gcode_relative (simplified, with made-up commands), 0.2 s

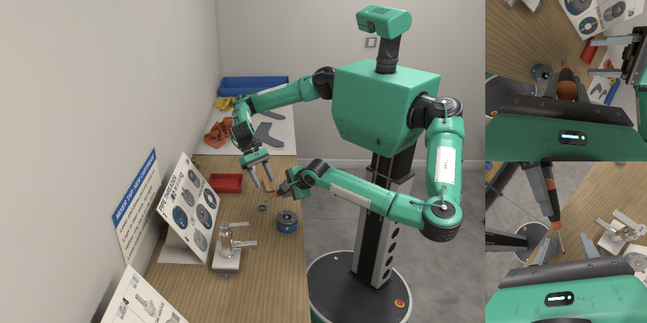R 522 -147 1122, 0 60 -80, 100 1 0, 57. L 498 -63 1113, 0 -70 -71, -24 -69 68, 29. Base. Camera 1274 736 1899, -51 -69 -51, -79 61 -4

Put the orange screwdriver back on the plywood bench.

T1 G91 G1 X-0.3 Y11.9 Z-10.9
T2 G91 G1 X12.9 Y-5.7 Z-13.2 A-3.2 B7.0 C6.3 S0.2
